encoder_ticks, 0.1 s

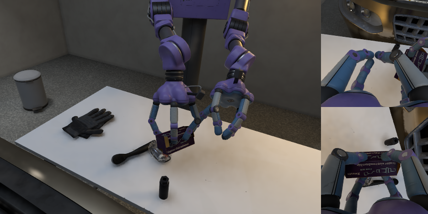R joints 63 -7 25 17 -76 121, 886 -153 146, 41 4 -91, -4 -100 -6, 56, tips 0 -38 178, 37 -1 178, -1 37 178, -37 1 178. L joints 50 -16 42 14 -43 134, 930 -11 203, 77 -30 -56, 15 -78 61, 10, tips 0 15 179, 15 0 179, 0 -15 179, -140 0 161. Camera 1471 -210 623, -85 1 -53, -1 100 4
2761,1965,2336,2247,1188,3426,56,0,-38,178,37,-1,178,-1,37,178,-37,1,178,2611,1867,2522,2202,1557,3570,10,0,15,179,15,0,179,0,-15,179,-140,0,161

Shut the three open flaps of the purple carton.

2761,1965,2336,2247,1188,3425,41,0,-31,175,27,7,174,7,29,175,-29,-6,174,2614,1868,2517,2208,1561,3568,11,0,14,179,15,0,179,0,-15,179,-140,0,160
